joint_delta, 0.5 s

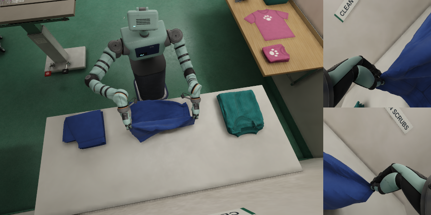R joints 87 62 -49 89 74 -87 77, 696 -246 240, 27 -3 -96, 96 -10 27, 0, tips 13 34 104, 18 40 105, 4 39 105. L joints 68 21 -2 81 44 -96 41, 724 179 172, 28 -3 -96, -96 10 -28, 1, tips 12 -28 105, 18 -41 105, 3 -41 106. Torso joints 170. Base. Camera 976 -119 1147, -36 10 -93, 27 96 0

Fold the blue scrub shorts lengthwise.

R511470499443489524460500t506538475i495473482m501487491 L522505496450489533484499t506460476i497526484m502516489 B484504495
